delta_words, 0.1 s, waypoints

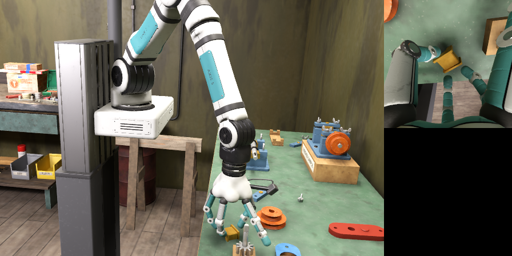R 116 496 827, 0 100 1, -92 0 -39, 50, tips 0 -33 146, 113 -37 129, 19 27 147, -20 27 147, -109 -35 133. Base. Camera 528, 1 28 96, 100 -4 0

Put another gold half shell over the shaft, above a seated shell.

R down 10 tipaway 0 close 1t500500500i500500501m500500500r500500500l496499496 B500499501
